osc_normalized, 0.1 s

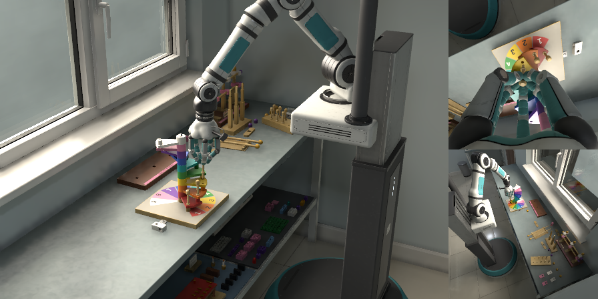R 418 364 920, 4 1 -100, 97 25 4, 9, tips 0 -14 146, 12 -4 147, 7 9 146, -7 9 147, -12 -4 147. Base. Camera -553 2126 1865, 41 -81 -41, -89 -45 0

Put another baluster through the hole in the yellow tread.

[0.002, 0.000, -0.015, -0.007, 0.013, 0.000, 1.00, 0.000, 0.000, 0.000, 0.000, 0.000, 0.000, 0.000, 0.000, 0.000, 0.000, 0.000, 0.000, 0.000, 0.000, 0.000, 0.000, 0.000, 0.000]
